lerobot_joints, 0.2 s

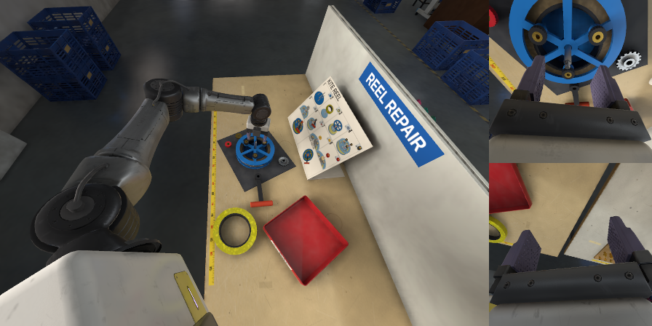R joints 104 72 -94 125 99 -95 53, 400 -340 361, 0 0 -100, 0 -100 0, 94. L joints 73 57 -90 86 81 -75 -110, 546 404 136, 0 0 -100, 64 -77 0, 64. Torso joints 410. Head 52 60. Camera 200 53 742, 30 39 -87, 79 -61 0
{"right_j1.pos": 104.0, "right_j2.pos": 72.0, "right_j3.pos": -94.1, "right_j4.pos": 125.0, "right_j5.pos": 98.8, "right_j6.pos": -95.0, "right_j7.pos": 53.2, "right_grip.pos": 100, "left_j1.pos": 72.7, "left_j2.pos": 57.2, "left_j3.pos": -90.1, "left_j4.pos": 85.9, "left_j5.pos": 81.5, "left_j6.pos": -74.8, "left_j7.pos": -110.2, "left_grip.pos": 68, "t1.pos": 409.5, "pan.pos": 52.5, "tilt.pos": 60.4}

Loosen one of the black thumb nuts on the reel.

{"right_j1.pos": 104.0, "right_j2.pos": 72.0, "right_j3.pos": -94.1, "right_j4.pos": 125.0, "right_j5.pos": 98.8, "right_j6.pos": -95.1, "right_j7.pos": 53.2, "right_grip.pos": 100, "left_j1.pos": 72.0, "left_j2.pos": 61.8, "left_j3.pos": -90.0, "left_j4.pos": 87.3, "left_j5.pos": 82.0, "left_j6.pos": -73.8, "left_j7.pos": -134.5, "left_grip.pos": 68, "t1.pos": 409.5, "pan.pos": 52.3, "tilt.pos": 60.4}
